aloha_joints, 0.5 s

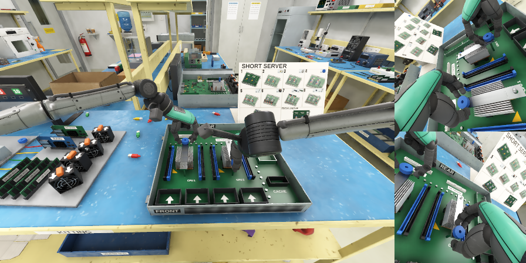R joints 130 43 -124 129 63 -72 105, 459 -115 80, 0 1 -100, 97 -23 0, 29, tips 14 25 125, 24 69 125, 6 68 124, -10 43 56, -22 42 51. L joints 100 37 -93 86 108 -55 -29, 561 43 84, 1 1 -100, -30 95 1, 28, tips 16 -25 124, 24 -67 125, 6 -68 125, -10 -43 56, -22 -42 51. Torso joints 220. Base. Camera 158 0 433, 79 0 -61, 0 -100 0
[1.750, 0.645, -1.626, 1.500, 1.879, -0.952, -0.509, 0.29, 0.016, -0.025, 0.124, 0.024, -0.067, 0.125, 0.006, -0.068, 0.125, -0.010, -0.043, 0.056, -0.022, -0.042, 0.051, 2.273, 0.747, -2.156, 2.256, 1.092, -1.256, 1.826, 0.30, 0.014, 0.025, 0.125, 0.024, 0.069, 0.125, 0.006, 0.068, 0.124, -0.010, 0.043, 0.056, -0.022, 0.042, 0.051, 0.220, 0.000, 0.000, 0.000]

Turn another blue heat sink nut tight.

[1.939, 0.653, -1.851, 1.784, 1.218, -0.916, 0.873, 0.30, 0.016, -0.024, 0.124, 0.024, -0.068, 0.125, 0.006, -0.070, 0.125, -0.010, -0.042, 0.060, -0.021, -0.040, 0.055, 2.320, 0.978, -2.252, 2.197, 1.325, -0.700, 0.720, 0.31, 0.015, 0.024, 0.124, 0.024, 0.069, 0.125, 0.007, 0.069, 0.125, -0.010, 0.040, 0.065, -0.021, 0.038, 0.057, 0.221, 0.000, 0.000, 0.000]
